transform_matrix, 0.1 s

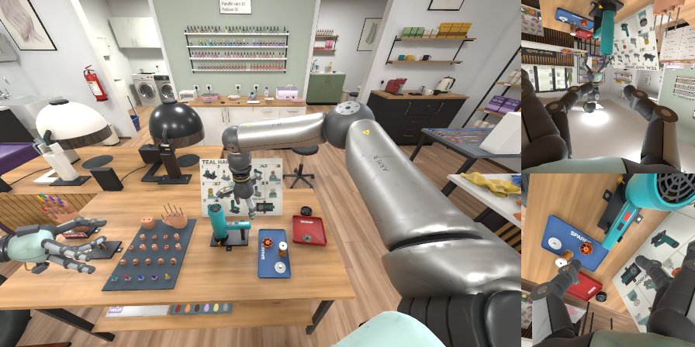R 595 -166 207, -1 -1 -100, 97 24 -1, 79, tips 0 -49 145, 23 102 129, 0 48 147, -23 102 129. L 593 267 301, 16 -93 -34, 99 17 1, 43, tips 0 32 145, 23 -103 129, 0 -29 147, -23 -103 129. Base. Head -24 36. Camera 136 -34 728, 74 -32 -59, -40 -92 0
right matrix: -0.237 0.971 -0.008 0.595 0.971 0.237 -0.011 -0.166 -0.009 -0.011 -1.000 0.207; gripper: 0.079; thumb: 0.000 -0.049 0.145; index: 0.023 0.102 0.129; middle: 0.000 0.048 0.147; ring: -0.023 0.102 0.129
left matrix: -0.050 0.985 0.163 0.593 0.334 0.171 -0.927 0.267 -0.941 0.008 -0.337 0.301; gripper: 0.043; thumb: 0.000 0.032 0.145; index: 0.023 -0.103 0.129; middle: 0.000 -0.029 0.147; ring: -0.023 -0.103 0.129
base: 0.000 0.000 0.000
head: -0.413 0.633

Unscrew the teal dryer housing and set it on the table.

right matrix: -0.017 1.000 -0.008 0.617 1.000 0.017 -0.012 -0.117 -0.012 -0.009 -1.000 0.226; gripper: 0.080; thumb: 0.000 -0.050 0.145; index: 0.023 0.102 0.130; ring: -0.023 0.102 0.130
left matrix: -0.050 0.985 0.163 0.593 0.333 0.171 -0.927 0.268 -0.941 0.008 -0.337 0.301; thumb: 0.000 0.032 0.144; index: 0.023 -0.103 0.128; middle: 0.000 -0.030 0.147; ring: -0.023 -0.103 0.128
head: -0.410 0.633
